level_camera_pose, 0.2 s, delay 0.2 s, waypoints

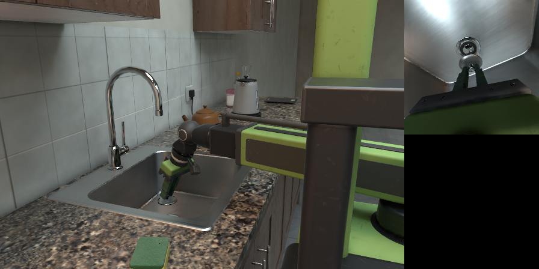R -128 491 1017, -34 90 26, -62 0 -79, 20. Camera 597, 0 27 96, 100 2 0
R468623504466590526438500421020

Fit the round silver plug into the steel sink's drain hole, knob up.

R468635504465589528439500421000
